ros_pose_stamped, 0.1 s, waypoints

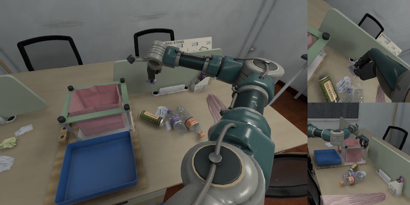R 484 -501 998, 3 -3 -100, 71 -70 4, 0, tips 16 35 124, 24 47 125, 5 45 123, -10 43 56, -22 42 51. Base. Head -50 45. Camera 103 -68 1404, 46 -54 -71, -76 -64 0
pose: {position: {x: 0.4838, y: -0.5007, z: 0.9975}, orientation: {x: 0.923, y: 0.385, z: 0.008, w: 0.018}}
gripper: {position: 0.0000}
thumb: {thumb_x: 0.0161, thumb_y: 0.0351, thumb_z: 0.1238}
index: {index_x: 0.0243, index_y: 0.0469, index_z: 0.1246}
middle: {middle_x: 0.0045, middle_y: 0.0448, middle_z: 0.1235}
ring: {ring_x: -0.0102, ring_y: 0.0433, ring_z: 0.0559}
little: {little_x: -0.0219, little_y: 0.0416, little_z: 0.0507}
base: {forward: 0.0000, left: 0.0000, turn_left: 0.000}
head: {pan: -0.870, tilt: 0.785}

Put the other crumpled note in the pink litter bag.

pose: {position: {x: 0.5124, y: -0.4551, z: 1.0086}, orientation: {x: 0.924, y: 0.383, z: 0.009, w: 0.014}}
gripper: {position: 0.0003}
thumb: {thumb_x: 0.0170, thumb_y: 0.0504, thumb_z: 0.1189}
index: {index_x: 0.0212, index_y: 0.0394, index_z: 0.1214}
middle: {middle_x: 0.0049, middle_y: 0.0395, middle_z: 0.1204}
ring: {ring_x: -0.0107, ring_y: 0.0437, ring_z: 0.0553}
little: {little_x: -0.0211, little_y: 0.0404, little_z: 0.0522}
base: {forward: 0.0001, left: 0.0002, turn_left: 0.000}
head: {pan: -0.869, tilt: 0.786}
